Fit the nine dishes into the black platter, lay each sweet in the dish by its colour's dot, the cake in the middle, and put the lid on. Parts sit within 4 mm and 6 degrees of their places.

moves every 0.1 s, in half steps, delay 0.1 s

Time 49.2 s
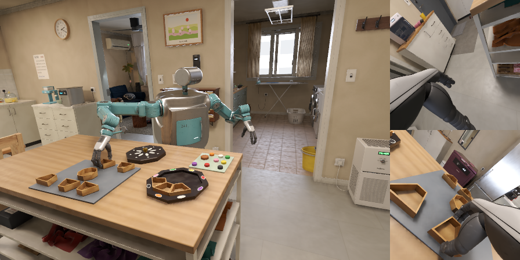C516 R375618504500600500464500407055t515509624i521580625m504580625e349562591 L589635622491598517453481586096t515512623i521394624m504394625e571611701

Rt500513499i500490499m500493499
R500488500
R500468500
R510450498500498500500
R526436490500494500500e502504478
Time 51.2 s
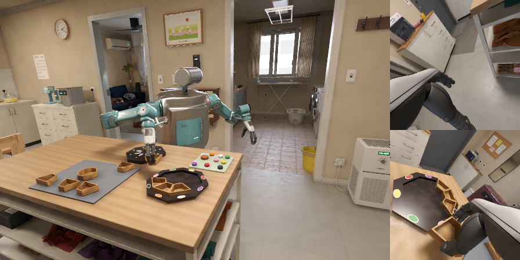C516 R447603478500600501510501401054t515510624i521579625m504579625e380570535 L589635622491598517453481586096t515512623i521394624m504394625e571611701

R592506466498482499500
R573514474500486500500
R548524482500490500500
R526522490
R511512496
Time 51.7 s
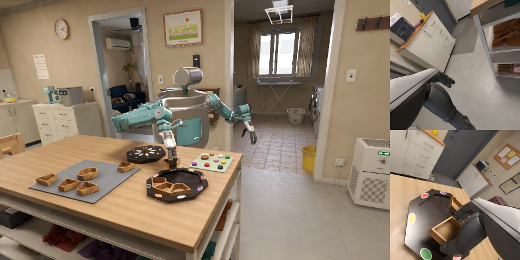C516 R468606470499600502525502403054t515510624i521579625m504579625e398572526 L589635622491598517453481586096t515512623i521394624m504394625e571611701

R503502500498500499500
R497500500
R497500500
hold
R497504503
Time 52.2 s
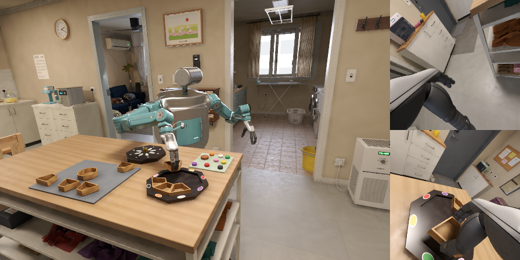C516 R469608470500600501525501403054t515510624i521579625m504579625e398573526 L589635622491598517453481586096t515512623i521394624m504394625e571611701

R496508505
R496510502
R499514502
R500522500
R500530500
